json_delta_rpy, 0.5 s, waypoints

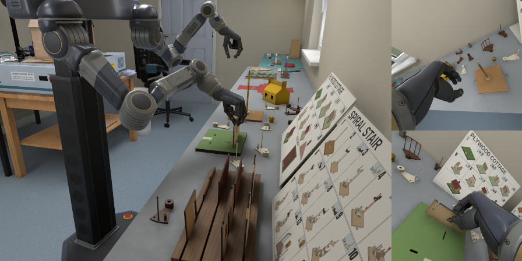R 516 128 89, 20 4 -98, 96 19 20, 0, tips 15 40 123, 23 53 125, 5 52 124, -10 40 59, -21 39 54. L 359 521 281, 2 -1 -100, -87 -49 -1, 18, tips 15 -30 125, 23 -63 125, 6 -63 125, -10 -40 66, -21 -39 60. Base. Camera 817 -878 438, -40 85 -35, 91 42 0

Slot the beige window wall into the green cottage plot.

{"right": {"position": {"x": -0.3, "y": 0.0, "z": 7.9}, "thumb": {"thumb_x": 4.2, "thumb_y": 29.3, "thumb_z": -15.2}, "index": {"index_x": -3.4, "index_y": -15.5, "index_z": -7.7}, "middle": {"middle_x": 0.0, "middle_y": -15.0, "middle_z": -8.9}, "ring": {"ring_x": -0.2, "ring_y": 0.1, "ring_z": 0.0}, "little": {"little_x": 0.6, "little_y": -0.1, "little_z": 0.2}}, "left": {"position": {"x": 0.1, "y": 0.1, "z": -0.1}, "thumb": {"thumb_x": 0.1, "thumb_y": 0.3, "thumb_z": 0.1}, "index": {"index_x": 0.0, "index_y": -0.2, "index_z": 0.1}, "middle": {"middle_x": 0.0, "middle_y": -0.2, "middle_z": 0.1}, "ring": {"ring_x": 0.0, "ring_y": -0.1, "ring_z": 0.1}, "little": {"little_x": 0.3, "little_y": 0.0, "little_z": 0.1}}}
